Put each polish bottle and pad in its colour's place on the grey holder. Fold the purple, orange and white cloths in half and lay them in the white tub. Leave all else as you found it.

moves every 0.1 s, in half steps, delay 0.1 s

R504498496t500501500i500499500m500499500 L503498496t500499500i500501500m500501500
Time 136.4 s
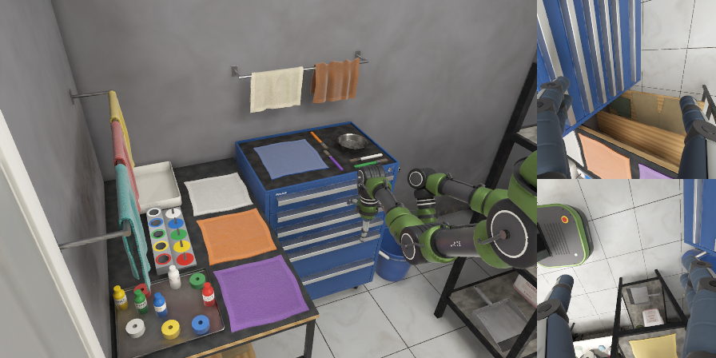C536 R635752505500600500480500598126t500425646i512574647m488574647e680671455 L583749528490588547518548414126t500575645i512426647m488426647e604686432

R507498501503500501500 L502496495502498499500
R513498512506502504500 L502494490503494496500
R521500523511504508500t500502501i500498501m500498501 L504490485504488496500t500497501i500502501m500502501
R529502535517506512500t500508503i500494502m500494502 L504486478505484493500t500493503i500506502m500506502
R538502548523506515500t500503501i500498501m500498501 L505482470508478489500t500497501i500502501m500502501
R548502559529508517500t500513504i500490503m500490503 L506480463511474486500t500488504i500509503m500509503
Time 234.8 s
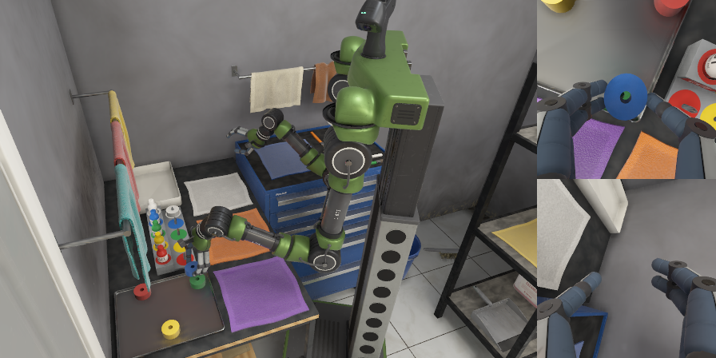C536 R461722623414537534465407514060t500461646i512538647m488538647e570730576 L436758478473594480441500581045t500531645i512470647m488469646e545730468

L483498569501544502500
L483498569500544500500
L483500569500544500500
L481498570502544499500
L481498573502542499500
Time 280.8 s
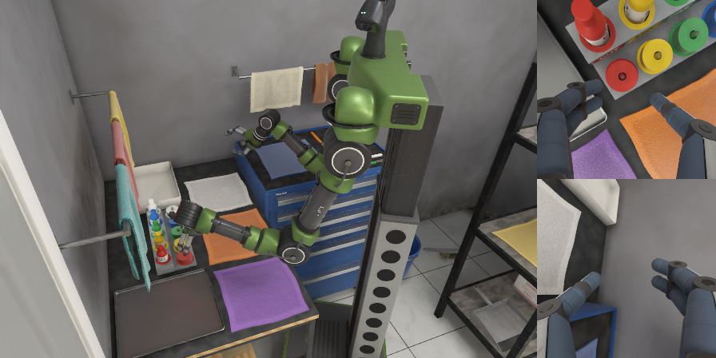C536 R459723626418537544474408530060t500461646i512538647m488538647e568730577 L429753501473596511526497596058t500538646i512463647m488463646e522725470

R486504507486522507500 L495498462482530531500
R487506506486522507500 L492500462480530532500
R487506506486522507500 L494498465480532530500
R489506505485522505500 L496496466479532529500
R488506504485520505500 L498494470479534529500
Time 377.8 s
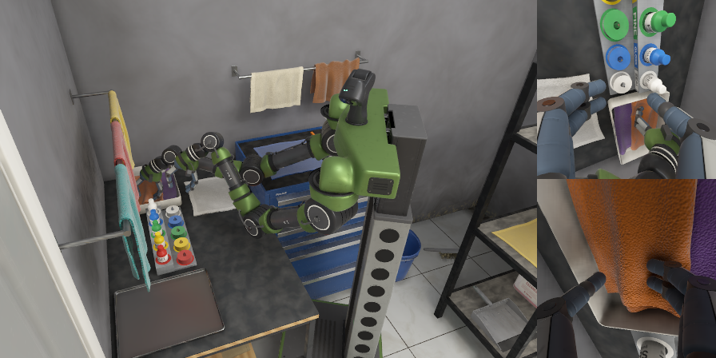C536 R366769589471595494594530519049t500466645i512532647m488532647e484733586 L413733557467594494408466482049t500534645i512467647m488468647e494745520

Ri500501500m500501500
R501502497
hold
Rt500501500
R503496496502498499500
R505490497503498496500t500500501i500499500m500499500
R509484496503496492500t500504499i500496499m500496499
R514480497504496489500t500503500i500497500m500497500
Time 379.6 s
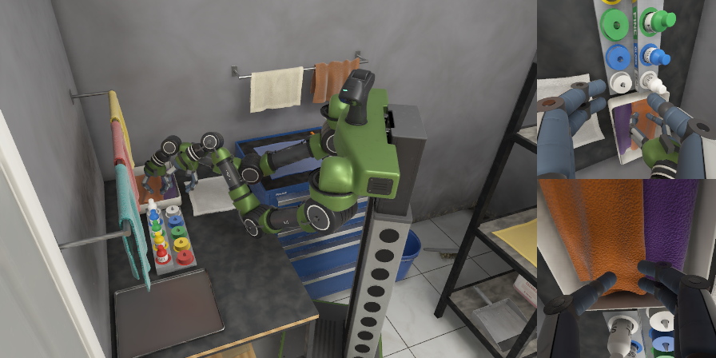C536 R378763590491600498596509528025t500479644i512521646m488521646e483731586 L413733557467594494408466482049t500534645i512467647m488468647e494745520

hold
hold
R504498498
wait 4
R502500499
hold
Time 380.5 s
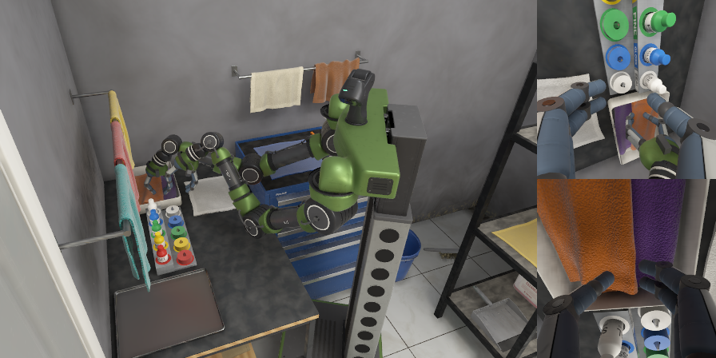C536 R380764590495600499595506530029t500476645i512523646m488523647e483731587 L413733557467594494408466482049t500534645i512467647m488468647e494745520

hold
hold
R498500496m500499500
R493502495m500499500
R486506494499500503500t500504499i500497499m500497499
R480508492498500505500t500502500i500497500m500498500
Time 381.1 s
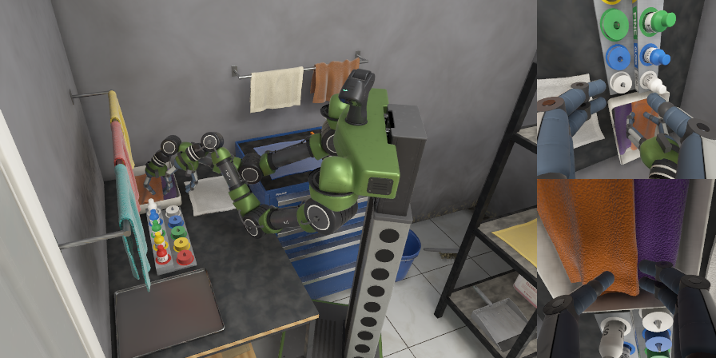C536 R379764590495600499595506530029t500476645i512523646m488522647e483731586 L413733557467594494408466482049t500534645i512467647m488468647e494745520

R479508493t500506499i500495499m500495499
R479510493498500505500t500501501i500498501m500499501
R483512493498500505500t500504499i500497499m500497499
R486514494t500499501i500501501m500501501
R493514495498500505500i500500501
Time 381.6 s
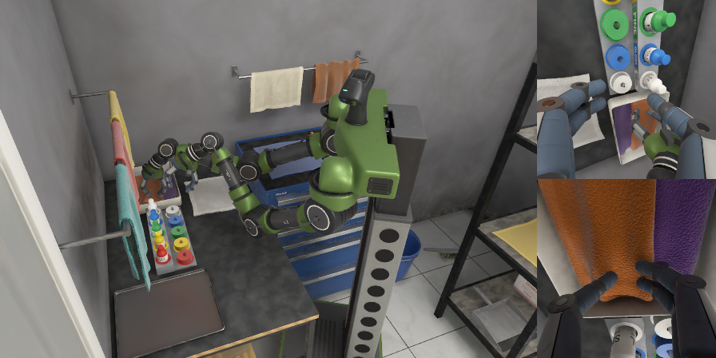C536 R374767589491600497595509530020t500481645i512519646m488518646e481727586 L413733557467594494408466482049t500534645i512467647m488468647e494745520

R496512496i500501501
R499510498
R501506497
R504504498501500502500
R508502498
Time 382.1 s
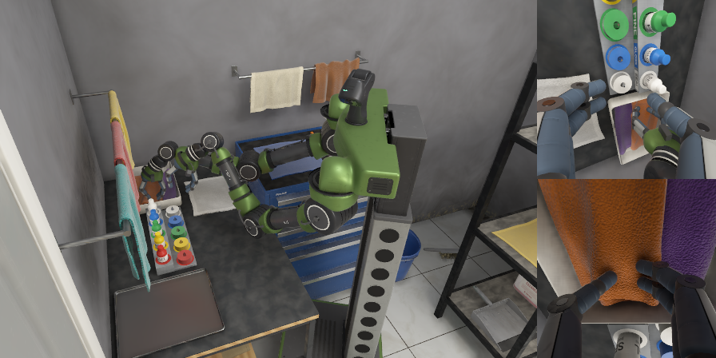C536 R373770588490599497595511529023t500480646i512519647m488520647e481727586 L413733557467594494408466482049t500534645i512467647m488468647e494745520

R512500501500498500500m500499500
R512500501
R513500503
R512500501500498500500
R512498501m500500499
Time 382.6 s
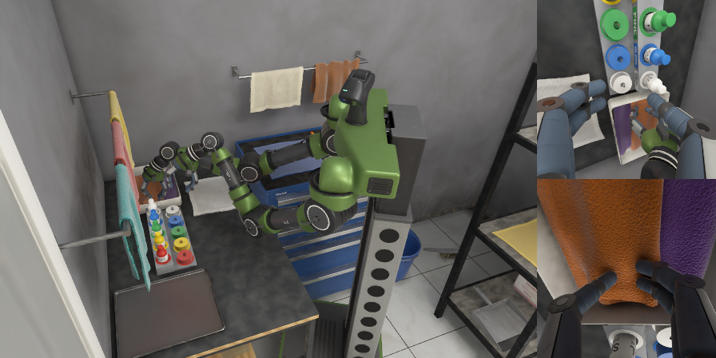C536 R374770589489599496595511530022t500480646i512519647m488519647e482730586 L413733557467594494408466482049t500534645i512467647m488468647e494745520

R512498501502496499500
R512498501
R513498500i500501500m500501500
R512498501500498500500
R513500503500498500500m500502501
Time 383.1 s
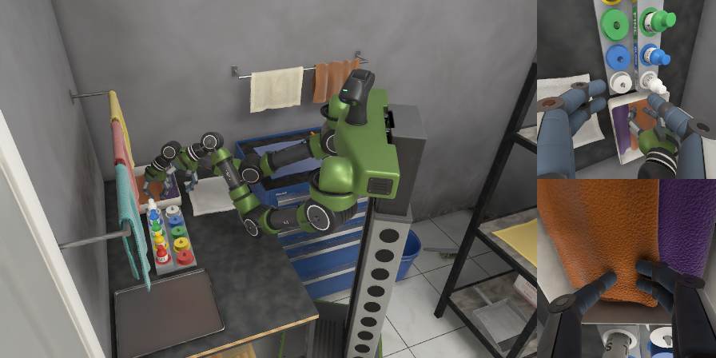C536 R376770589490599497594511532022t500480646i512519647m488518646e483732587 L413733557467594494408466482049t500534645i512467647m488468647e494745520

R513500503500496500500i500501500
R512498501
R509498500
hold
hold
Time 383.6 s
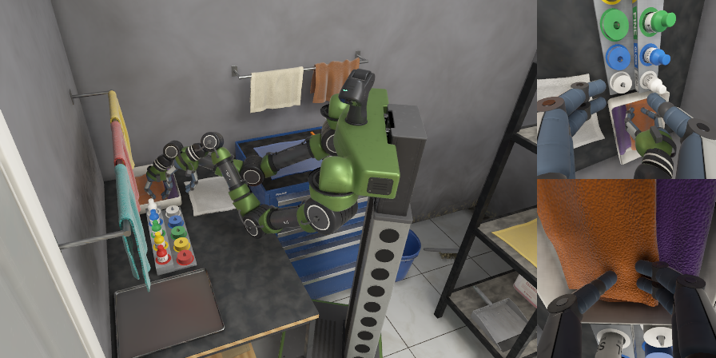C536 R378770590490599497593511534022t500480646i512519646m488519646e485734587 L413733557467594494408466482049t500534645i512467647m488468647e494745520

hold
R504496498i500502500
R504494498
R504492498499500498500
hold
R504496500501498497500i500500501
R506498499i500499500m500500501
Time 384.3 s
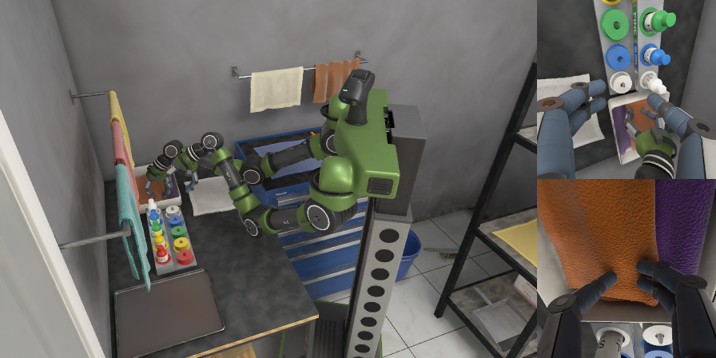C536 R378769590491600496594510534023t500480646i512520646m488519647e484733587 L413733557467594494408466482049t500534645i512467647m488468647e494745520

R509498500503498496500m500499500
R511498499503498496500m500499500
R511496499503496496500
R511496499503496496500m500501500
R511498499
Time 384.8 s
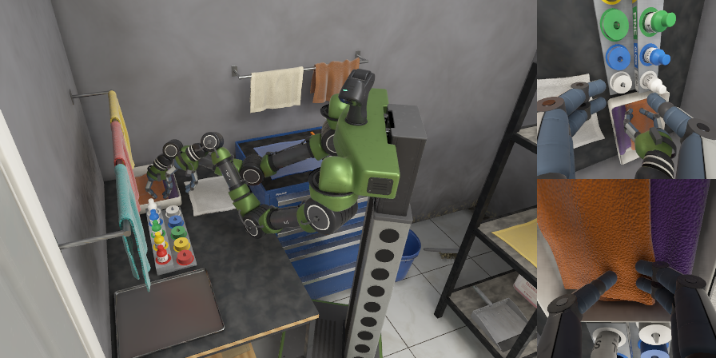C536 R380769590493600498593507536022t500480646i512519646m488518647e484733587 L413733557467594494408466482049t500534645i512467647m488468647e494745520

R510498502500498496500
R510498502500498496500
R510498502502498495500
R511498499503498496500
R511498499503498496500
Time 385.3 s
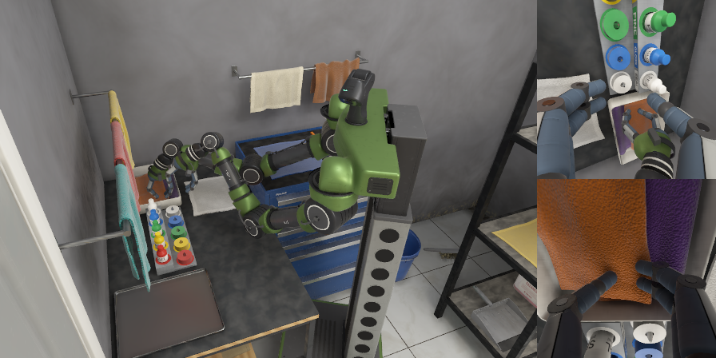C536 R381769591496600498593504537022t500480646i512519646m488519647e484733588 L413733557467594494408466482049t500534645i512467647m488468647e494745520

R511498499503496496500
R511498499
R508498498501498497500
Ri500501501
hold
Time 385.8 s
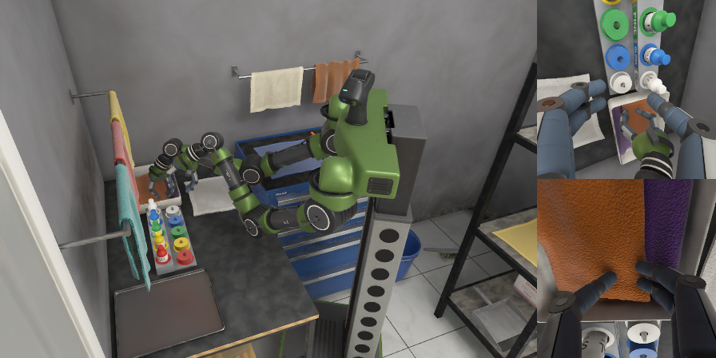C536 R383769591499600500592501539022t500480646i512519646m488519647e484733587 L413733557467594494408466482049t500534645i512467647m488468647e494745520

hold
R502494499
R499488498499500503500
R494484496496502506500
R488484495496504511500
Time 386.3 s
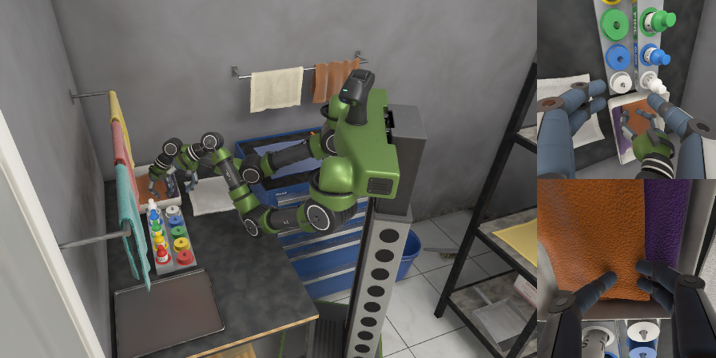C536 R383769591498600499592502539022t500480646i512519647m488519647e484733587 L413733557467594494408466482049t500534645i512467647m488468647e494745520

R483490493496504513500
R479494490496506513500
R482500491495504512500
R487506493
R495510494
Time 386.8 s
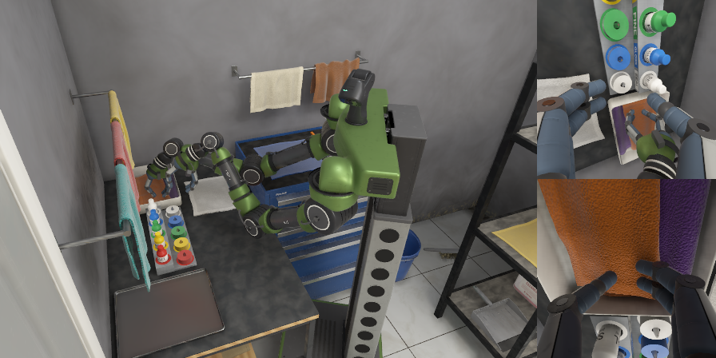C536 R379767589490599496593511536022t500480646i512519647m488519647e484733587 L413733557467594494408466482049t500534645i512467647m488468647e494745520

R498510496
R504506498
R509502500502500499500
R512498501501498497500
R512498501
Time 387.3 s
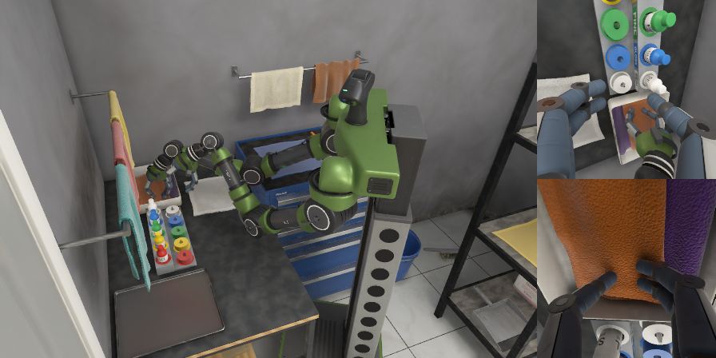C536 R378769589490599496593511536022t500480646i512519647m488519647e485734587 L413733557467594494408466482049t500534645i512467647m488468647e494745520

R512498501501498497500
R512498501503498496500
R512498501503498496500
R513498500503496496500
R513498500
